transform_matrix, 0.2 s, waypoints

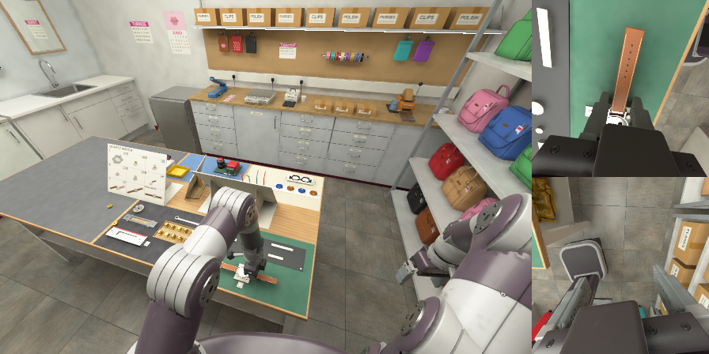R 323 -433 253, 0 0 -100, 0 -100 0, 94. L 401 78 44, 0 0 -100, -98 21 0, 33. Base. Camera 28 4 877, 77 6 -64, 7 -100 0
right matrix: 1.000 0.000 -0.002 0.323 0.000 -1.000 0.002 -0.433 -0.002 -0.002 -1.000 0.253; gripper: 0.094
left matrix: -0.208 -0.978 -0.004 0.401 -0.978 0.208 0.002 0.078 -0.001 0.005 -1.000 0.044; gripper: 0.033
base: 0.000 0.000 0.000

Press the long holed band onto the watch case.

right matrix: 1.000 0.000 -0.001 0.323 0.000 -1.000 0.001 -0.434 -0.001 -0.001 -1.000 0.252
left matrix: -0.209 -0.978 -0.002 0.403 -0.978 0.209 -0.003 0.083 0.003 0.001 -1.000 0.079
